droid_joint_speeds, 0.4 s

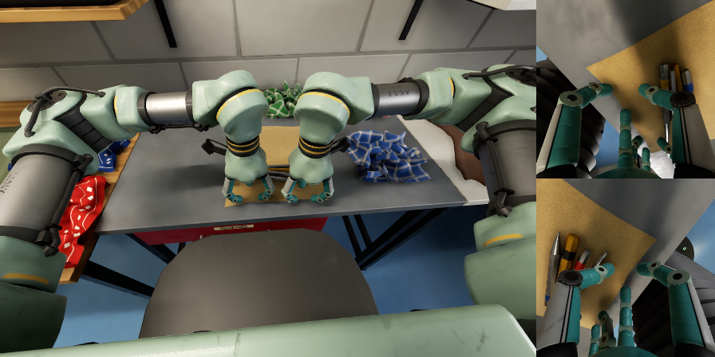R joints 95 34 -89 128 -120 111 63, 370 -116 801, 0 -1 -100, -100 7 0, 38, tips 0 -27 146, 24 13 146, -23 13 146. L joints 89 17 -82 117 -128 120 61, 385 16 801, 0 0 -100, 100 3 0, 43, tips 0 30 147, 26 -15 147, -26 -15 147. Torso joints 178. Base. Head -5 51. Camera 101 -7 1208, 62 -5 -78, -8 -100 0

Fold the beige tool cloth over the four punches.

[-0.01, 0.00, -0.01, -0.03, -0.01, -0.01, -0.02, 0.73, 0.000, 0.000, 0.000, 0.000, 0.000, 0.000, 0.000, 0.000, 0.000, -0.02, 0.00, -0.01, 0.01, -0.02, -0.01, 0.01, 0.69, 0.000, 0.000, 0.000, 0.000, 0.000, 0.000, 0.000, 0.000, 0.000, 0.000, 0.000, 0.000, 0.000, 0.00, 0.00]
